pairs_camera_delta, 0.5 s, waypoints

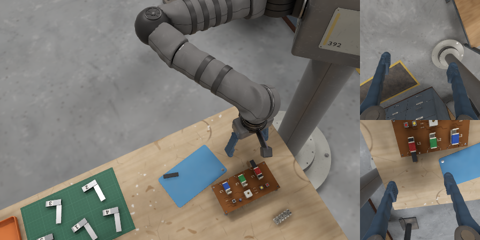R 199 68 1011, 7 44 90, -91 40 -13, 103. L 922 125 737, 7 44 89, -95 -24 19, 124. Camera 1925, -7 -44 -89

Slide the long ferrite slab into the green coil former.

R: position x=+7 y=+27 z=+27 rotation rx=-0.2 ry=-0.2 rz=+0.2 grip=-80 | L: position x=+0 y=+0 z=+0
